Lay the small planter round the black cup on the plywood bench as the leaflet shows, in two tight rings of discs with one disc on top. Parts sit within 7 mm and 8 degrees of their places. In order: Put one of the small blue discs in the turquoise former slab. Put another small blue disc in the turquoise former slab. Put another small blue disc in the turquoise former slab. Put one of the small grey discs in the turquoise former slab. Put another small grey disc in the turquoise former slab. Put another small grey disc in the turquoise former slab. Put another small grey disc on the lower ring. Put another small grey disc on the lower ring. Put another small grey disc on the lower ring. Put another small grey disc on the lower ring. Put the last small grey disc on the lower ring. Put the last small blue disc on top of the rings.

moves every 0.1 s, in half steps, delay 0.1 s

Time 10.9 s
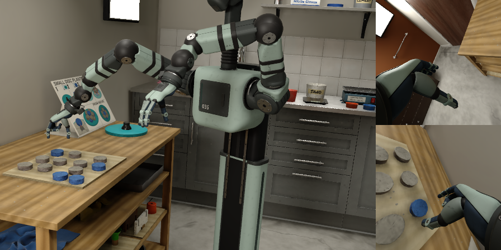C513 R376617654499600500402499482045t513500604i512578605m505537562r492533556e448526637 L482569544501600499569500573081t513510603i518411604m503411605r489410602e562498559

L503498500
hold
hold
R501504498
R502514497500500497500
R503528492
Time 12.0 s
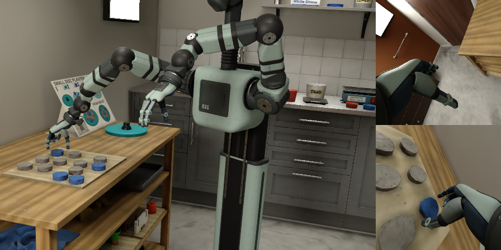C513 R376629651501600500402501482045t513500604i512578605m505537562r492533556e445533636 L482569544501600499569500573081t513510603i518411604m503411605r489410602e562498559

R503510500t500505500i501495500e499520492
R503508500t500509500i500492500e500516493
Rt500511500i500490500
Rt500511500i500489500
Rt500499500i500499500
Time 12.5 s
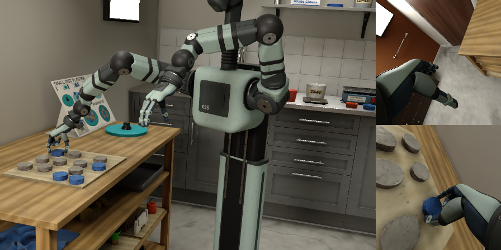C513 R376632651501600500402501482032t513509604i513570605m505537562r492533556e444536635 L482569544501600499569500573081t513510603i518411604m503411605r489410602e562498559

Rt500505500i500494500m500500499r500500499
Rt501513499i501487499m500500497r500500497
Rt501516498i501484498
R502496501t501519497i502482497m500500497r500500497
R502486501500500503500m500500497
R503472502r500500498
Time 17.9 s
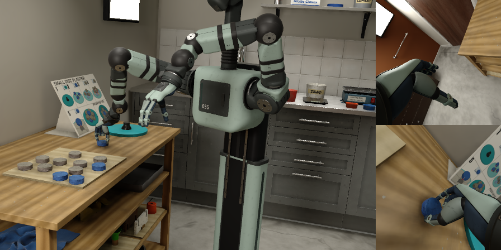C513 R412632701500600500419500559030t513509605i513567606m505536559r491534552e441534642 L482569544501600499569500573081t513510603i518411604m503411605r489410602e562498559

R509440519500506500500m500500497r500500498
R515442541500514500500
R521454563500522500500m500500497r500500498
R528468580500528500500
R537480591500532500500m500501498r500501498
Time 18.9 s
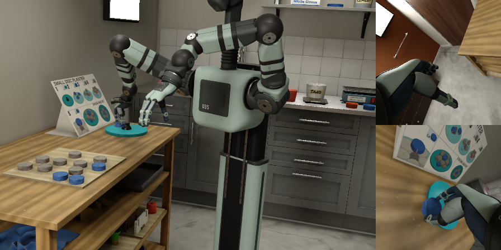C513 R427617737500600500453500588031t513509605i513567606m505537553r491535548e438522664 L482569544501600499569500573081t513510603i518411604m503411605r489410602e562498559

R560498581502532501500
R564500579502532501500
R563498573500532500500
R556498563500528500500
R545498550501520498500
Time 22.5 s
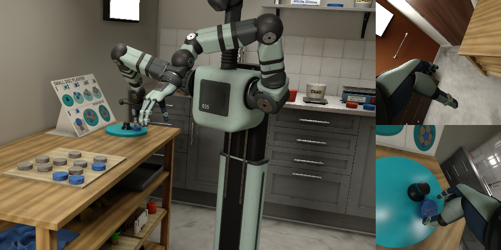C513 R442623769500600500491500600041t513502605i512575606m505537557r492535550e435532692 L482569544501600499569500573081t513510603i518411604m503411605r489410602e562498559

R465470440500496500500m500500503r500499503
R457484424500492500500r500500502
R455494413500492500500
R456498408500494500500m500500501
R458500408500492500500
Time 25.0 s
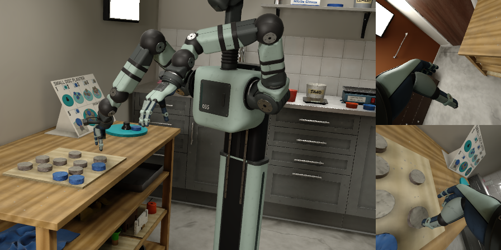C513 R421622639500600500459500591044t513500605i512578606m505536563r492534555e473515622 L482569543501600499569500573081t513510603i518411604m503411605r489410602e562498559

R527502418500494500500e501512491
R524502436500496500500e500514490
R517502460500496500500e499512492
R510502480e503508492
R506500492
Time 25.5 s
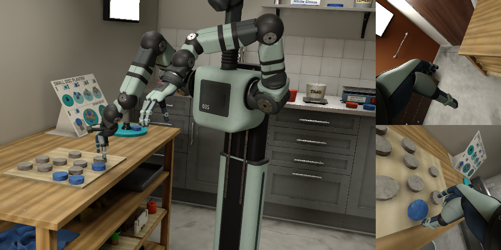C513 R427623619500600500454500589044t513500605i512578606m505536563r492534555e473517620 L482569543500600499569500573081t513510603i518411604m503411605r489410602e562498559

R502498497
hold
R502500501
R502500501
hold
hold
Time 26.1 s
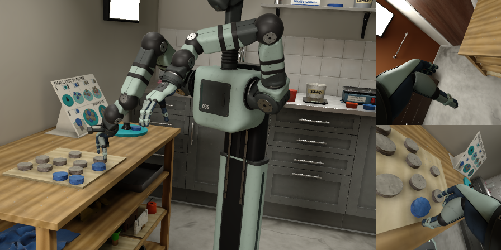C513 R428623617500600500454500589044t513500605i512578606m505536563r492534555e474517619 L482569543501600499569500573081t513510603i518411604m503411605r489410602e562498559

hold
hold
R500498503
R499500504
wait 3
R500500500500496500500
R497504498500490500500e492506501
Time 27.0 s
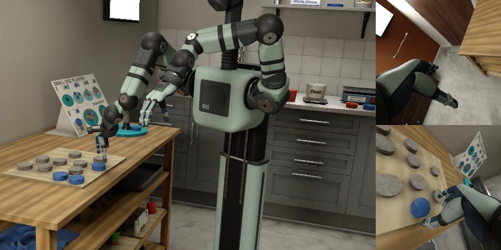C513 R428623617500600500453500589044t513500605i512578606m505536563r492534555e474517619 L482569543501600499569500573081t513510603i518411604m503411605r489410602e562498559

R494510495500484500500e486510502
R492516494500478500500e491514496
R492524494500478500500
R494530495500480500500
R497528498
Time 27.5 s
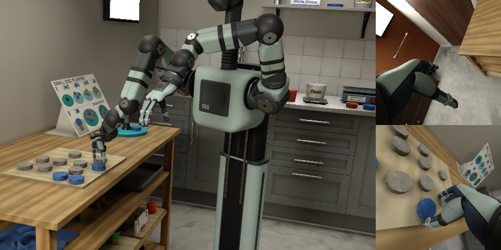C513 R425629615500600500437500578044t513500605i512578606m505536563r492534555e472521618 L482569543500600499569500573081t513510603i518411604m503411605r489410602e562498559

R500522500
R500514503t500504500i500497500
R500510503t500508500i500493500
Rt500510500i500490500
Rt500510500i500490500
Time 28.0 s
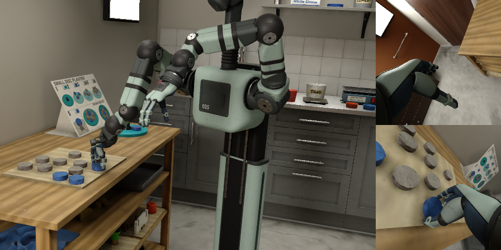C513 R425633615500600500437500577037t513506605i513573606m505536563r492534555e470524617 L482569544501600499569500573081t513510603i518411604m503411605r489410602e562498559

Rt500509500i500491500
R502498501500498500500t500501500i500498500
Rt501507499i501492499m500500498r500500498
Rt501514498i502485498m500500497
Rt501515498r500500498
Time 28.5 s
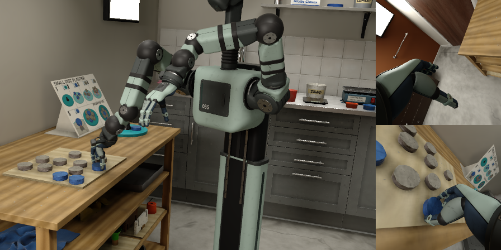C513 R425633615500600500436500577031t513509605i513568606m505536561r492534554e471524617 L482569543501600499569500573081t513510603i518411604m503411605r489410602e562498559

Rt501519497i502482497m500500497r500500498
R503488502m500500497r500500498
R502474504r500500498
R499454512500502500500m500500497r500500498
R498442523500504500500
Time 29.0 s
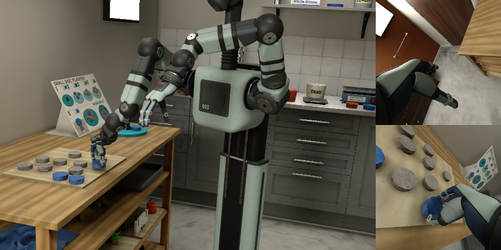C513 R425629616500600500436500577030t513510604i514568606m505536557r492534551e471522618 L482569543501600499569500573081t513510603i518411604m503411605r489410602e562498559

R496444549498506499500m500500497r500500498
R490454575498508499500
R488470591500510500500m500501498r500501498
R487486599500512500500
R487494602500512500500
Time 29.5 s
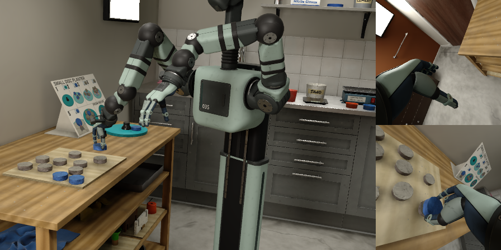C513 R422617636500600500443500582030t513510604i514568606m505537553r492535548e468508631 L482569544500600499569500573081t513510603i518411604m503411605r489410602e562498559

R490498602500512500500
R492498603500512500500r500501499
R493498604503512500500
R495500602502512501500
R496500601500512500500
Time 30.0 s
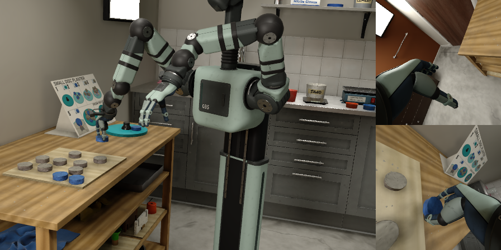C513 R419617662500600500452500588030t513510604i514568606m505537553r492536547e461506641 L482569544501600499569500573081t513510603i518411604m503411605r489410602e562498559

R496498601500514500500
R497498602500512500500
R497498602500512500500
R500500602500512500500
R500500602500512500500
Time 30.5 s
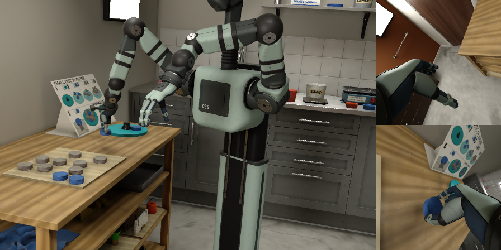C513 R417617691500600500463500593030t513510604i514568606m505537553r492536547e452505657 L482569544501600499569500573081t513510603i518411604m503411605r489410602e562498559

R500498602500512500500
R501498600500512500500t502518498i500482497
R503498601502512501500
R506498601502512501500
R506498601500512500500
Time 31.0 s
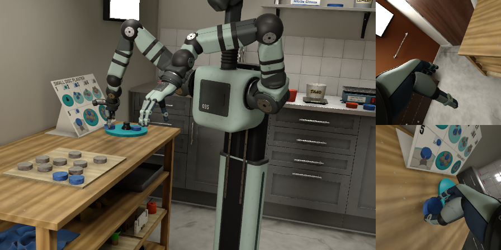C513 R416617720500600500474500597030t514510605i512568605m505537553r492536547e448506675 L482569544501600499569500573081t513510603i518411604m503411605r489410602e562498559

R506498601500512500500
R509500600500514500500
R509500600499514502500
R508498595500512503500
R509498583502510501500e492522534
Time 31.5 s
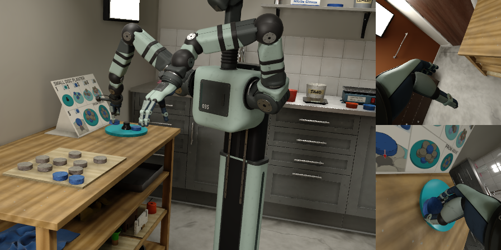C513 R417617748500600500486500599030t514510605i512568605m505537553r492536547e446510691 L482569544501600499569500573081t513510603i518411604m503411605r489410602e562498559

R509498566500508500500e487526515
R507496542t500518497i503482497e489520505
R504496522502502501500
R505496511
R504498505
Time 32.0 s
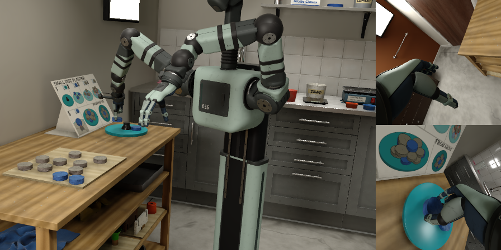C513 R418617761500600500491500600030t513510605i513568605m505537553r492536547e445515696 L482569544501600499569500573081t513510603i518411604m503411605r489410602e562499559

R503498502
R503498502
hold
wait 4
R504496498
hold
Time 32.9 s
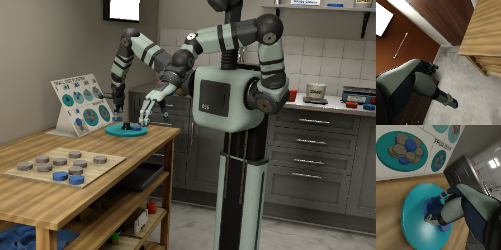C513 R418617762500600500491500600030t513510605i513568605m505537553r492536547e445516696 L482569544501600499569500573081t513510603i518411604m503411605r489410602e562498559

hold
R503498500
hold
R502506501498502499500
R500522500
R500536500
R500544500
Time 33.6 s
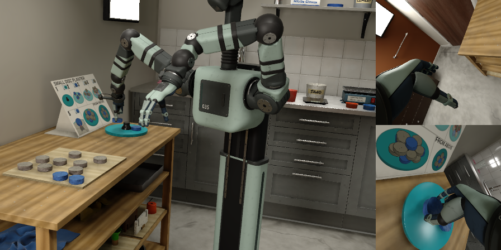C513 R418619761500600500492500600030t513510605i513568605m505537553r492536547e444517697 L482569544501600499569500573081t513510603i518411604m503411605r489410602e562498559

R502538501
R503526502
R505514504
R511508505
R511504505t500509499i500491499
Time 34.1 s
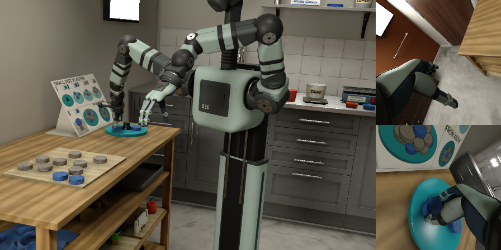C513 R418629762500600500492500600030t513510605i513568605m505537553r492536547e441524701 L482569544501600499569500573081t513510603i518411604m503411605r489410602e562498559

R506502505t501500500i500499500
R503500502t500499500i500501500
hold
Rt499500500i501501500
Ri500501500
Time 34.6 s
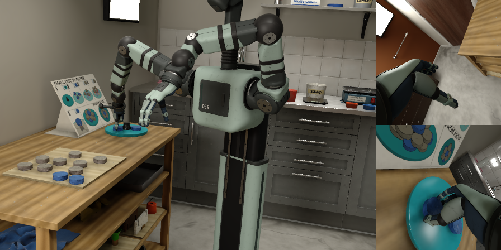C513 R419630763500600500492500600033t513507605i513569605m505537553r492536547e441525701 L482569544501600499569500573081t513510603i518411604m503411605r489410602e562498559

Rt500496500i500504500
hold
R503492500t500497500m500500501r500500501
R503480500t500499500m500499505r500499504
R502464497t500497500i500504500m500500505r500498505
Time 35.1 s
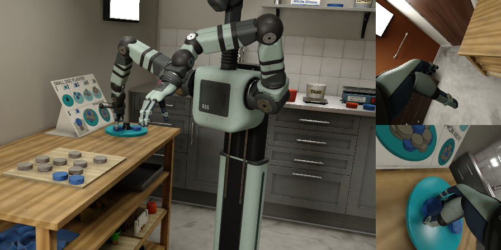C513 R419629763500600500492500600039t513504605i513573605m505537553r492536547e441524701 L482569544501600499569500573081t513510603i518411604m503411605r489410602e562498559

R503444492t500497500i500505500m500500505r500498506
R500442473502498501500m500500505
R497458443502494501500r500500503
R493476418500492500500
R491488404500492500500m500500501
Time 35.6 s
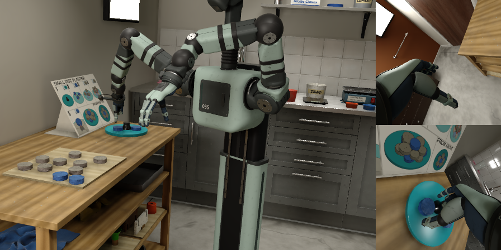C513 R419617756500600500489500599044t513501605i513578605m505537561r492534554e444514693 L482569544501600499569500573081t513510603i518411604m503411605r489410602e562498559

R488496397500490500500
R489500396500490500500
R492502395500490500500
R491502397500490500500
R489502396500490500500
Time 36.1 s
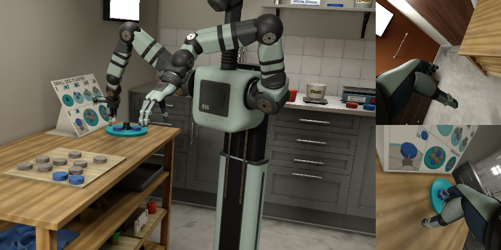C513 R415617728500600501480499598044t513501605i513578605m505537562r492534555e446509676 L482569544501600499569500573081t513510603i518411604m503411605r489410602e562498559

R489502396500490500500
R488502397500490500500
R489502396500490500500
R489500396499490502500
R488500397499490502500
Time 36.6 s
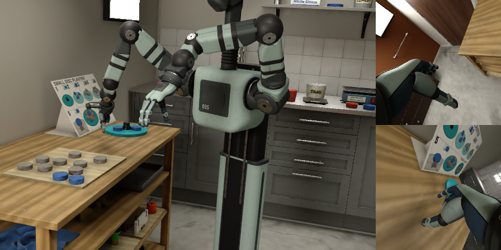C513 R412618698500600501471499596044t513501605i513578605m505537562r492534555e449509658 L482569544501600499569500573081t513510603i518411604m503411605r489410602e562498559

R488502397500490500500
R488504395498490499500
R488502395500490500500
R489502396500490500500
R489502396500490500500
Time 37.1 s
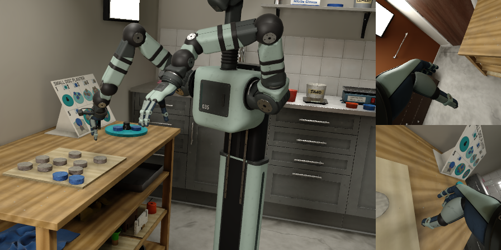C513 R409619668500600500462499593044t513501605i513578605m505537562r492534555e455511642 L482569544501600499569500573081t513510603i518411604m503411605r489410602e562498559

R487502396499490502500
R488502397499490502500
R488504397500490500500
R487502396500490500500
R488502395500490500500
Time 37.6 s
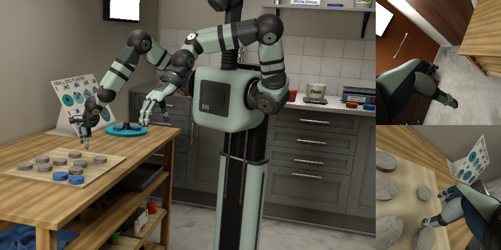C513 R405621639500600501453499588044t513501605i513578605m505537562r492534555e460517629 L482569544501600499569500573081t513510603i518411604m503411605r489410602e562498559

R489504396497488500500
R488504397497490500500
R487502396500490500500
R487502396500490500500
R489504406499490502500
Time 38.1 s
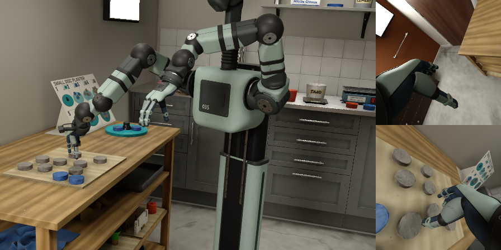C513 R402622609500600500445500583044t513501605i513578605m505537562r492534555e465529618 L482569544501600499569500573081t513510603i518411604m503411605r489410602e562498559

R490502421499492502500
R494500444499494502500
R498500466
R499500484
R499498494
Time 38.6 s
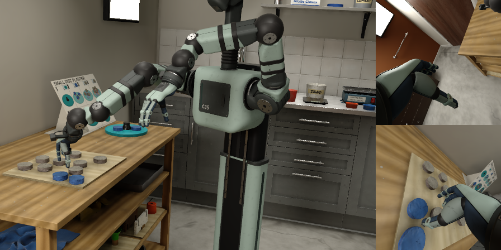C513 R400623590500600500440500580044t513501605i513578605m505537562r492534555e468544612 L482569543501600499569500573081t513510603i518411604m503411605r489410602e562498559

hold
R502498501500498500500
hold
hold
hold
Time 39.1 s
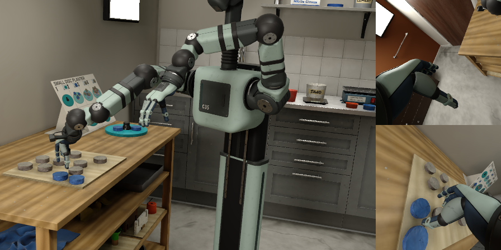C513 R400623588500600500439500579044t513501605i513578605m505537562r492534555e468545611 L482569543500600499569500573081t513510603i518411604m503411605r489410602e562498559

hold
hold
R501498506
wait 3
R496516495
R492532487
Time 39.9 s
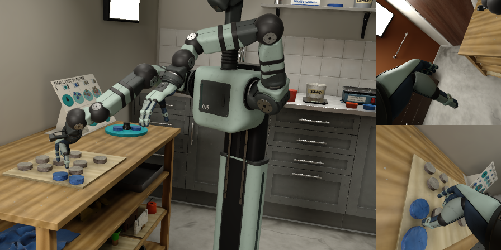C513 R399623588500600500439500579044t513501605i513578605m505537562r492534555e467547612 L482569544500600499569500573081t513510603i518411604m503411605r489410602e562498559

R495540489
R498538496t500501500i500499500
R500526500t500504500i500495500
R502512501t500508500i500492500
R503504502t500510500i500490500
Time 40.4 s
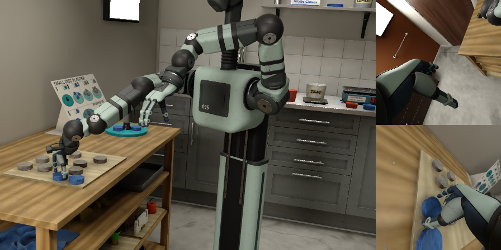C513 R398632586500600500439500579042t513502605i513577605m505537562r492534555e466557612 L482569543501600499569500573081t513510603i518411604m503411605r489410602e562498559

Rt500510500i500489500
Rt500509500i500501500
Rt500503500i500495500
Rt500509499i501488499m500500497r500500498
Rt501513498i502480497
R502496504i502482497r500500498
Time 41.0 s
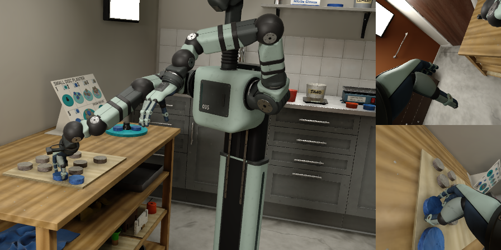C513 R398633586500600500439500579031t513510605i513570606m505537561r492534555e465558612 L482569543500600499569500573081t513510603i518411604m503411605r489410602e562498559

R502486504t501518498i501481497m500500497r500500498
R502472504t501519497r500500498
R505450514500502500500m500500497r500500498
R508436530500506500500m500500497r500500498
R511440560500510500500
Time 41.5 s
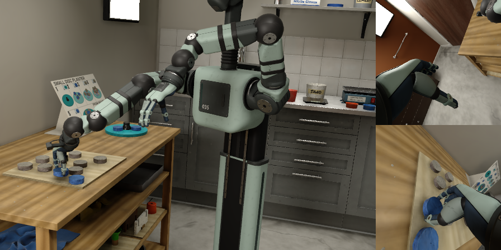C513 R398627587500600500439500579030t513509605i512568605m505537557r492534551e466552612 L482569543501600499569500573081t513510603i518411604m503411605r489410602e562498559

R515454585500514500500m500500498r500500498
R517470599500516500500
R517486606500518500500m500501498r500501498
R517496609500518500500e483446537
R520498609501518498500e483454537
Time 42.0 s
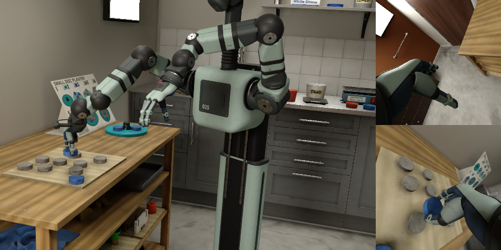C513 R401617609499600500450500587030t513510604i512568605m505537554r492534549e465528619 L482569544500600499569500573081t513510603i518411604m503411605r489410602e562498559

R520498609501518498500e478460544
R518498607500518500500r500501499e477466545
R517498609500520500500e478472544
R518498607500520500500e477476545
R518498605501518498500
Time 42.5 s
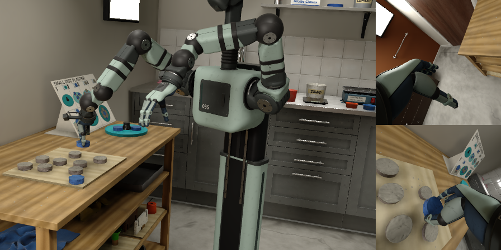C513 R405617639500600500467500594031t513510604i512568605m505538553r492536547e459516632 L482569544501600499569500573081t513510603i518411604m503411605r489410602e562498559

R518498605501518498500
R518498607500518500500
R518500607500518500500
R519498606500518500500
R519498606500518500500
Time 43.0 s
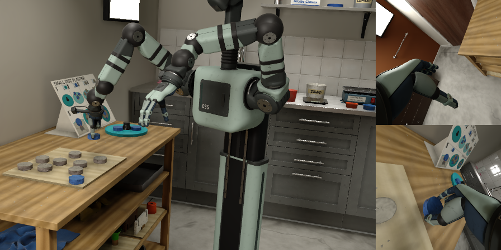C513 R410617672500600499486500599031t513510604i512568605m505538553r492536547e451509650 L482569544501600499569500573081t513510603i518411604m503411605r489410602e562498559

R518498605500518500500
R518498605503518500500
R518498605503518500500
R518500605500518500500
R519500606500520500500
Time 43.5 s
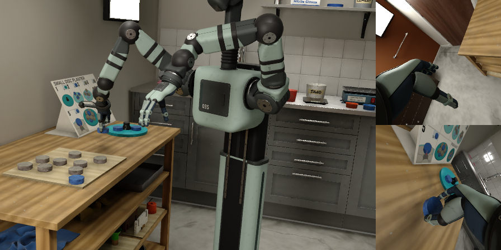C513 R413617699500600500501500600031t513510604i512568605m505538553r492536547e447509663 L482569544501600499569500573081t513510603i518411604m503411605r489410602e562498559

R519498606500518500500
R518498605500518500500
R516498603500518500500
R519498603500518500500
R518498605502518501500
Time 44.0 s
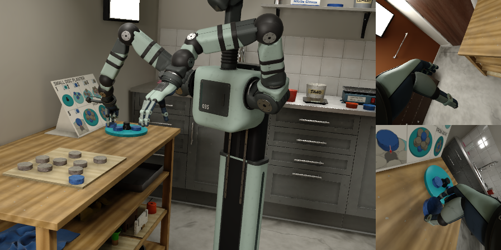C513 R417617728500600500519500598031t513510604i512568605m505538553r492536547e444511680 L482569544501600499569500573081t513510603i518411604m503411605r489410602e562498559

R518498605502518501500
R518498605500518500500
R518500605500518500500t500518498
R517500606502520501500
R516498603502518501500
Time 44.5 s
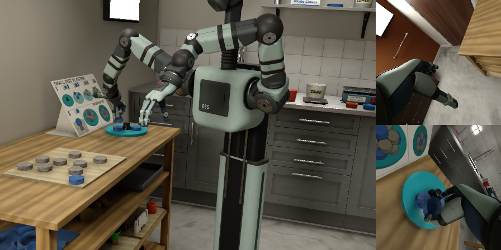C513 R421617758501600500536500593031t513510604i512568605m505538553r492536547e443518696 L482569544501600499569500573081t513510603i518411604m503411605r489410602e562498559

R517498599500516500500
R515498588499516502500
R513498571502512501500
R510498547502508501500
R507498525
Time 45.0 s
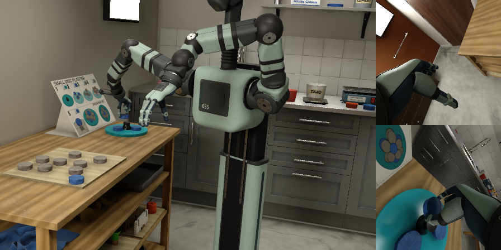C513 R425617784500600500550500587031t512509605i512568605m505538553r492536547e444528710 L482569544501600499569500573081t513510603i518411604m503411605r489410602e562498559

R503496512502502501500
R502496507
hold
hold
hold
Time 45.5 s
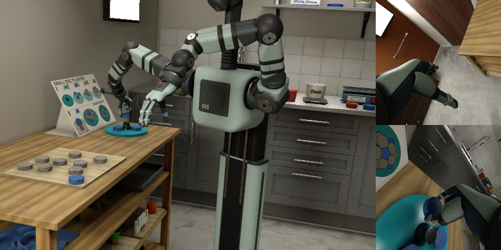C513 R425617788500600501552500586031t512509605i512568605m505538553r492536547e444531712 L482569544501600499569500573081t513510603i518411604m503411605r489410602e562498559

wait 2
R504498498
hold
R504498498
hold
R503496500
R502498501
R500512503498500499500
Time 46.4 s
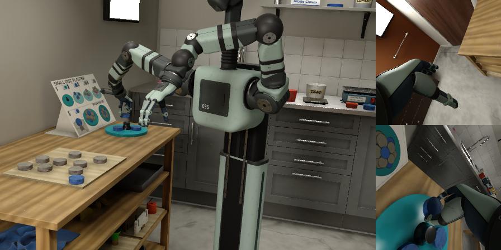C513 R425617787500600501552500586031t512509605i512568605m505538553r492536547e444530712 L482569544501600499569500573081t513510603i518411604m503411605r489410602e562498559

R500528503
R502538504
R502538504
R503532500
R504520495
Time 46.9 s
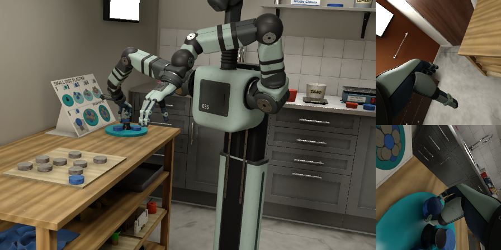C513 R425626788501600500552500586031t512509605i512568605m505538553r492536547e443537715 L482569544501600499569500573081t513510603i518411604m503411605r489410602e562498559

R506510492
R505504489t501514498i502486498
R504502491t500505500i500495500
Rt500499500i500501500
hold
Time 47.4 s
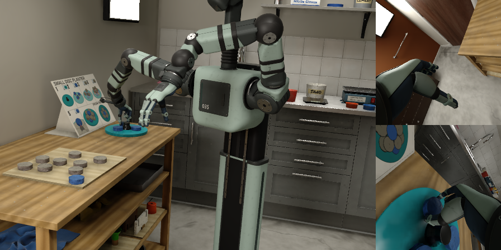C513 R425629786500600500552500586032t512509605i512568606m505538553r492536547e443538715 L482569544501600499569500573081t513510603i518411604m503411605r489410602e562498559

Ri500501500
Rt500499500
Rt500497500i500503500
Rt500495500i500504500
R503488500t500497500m500500501r500500501
R503474500499500502500i500503500m500499505r500499504
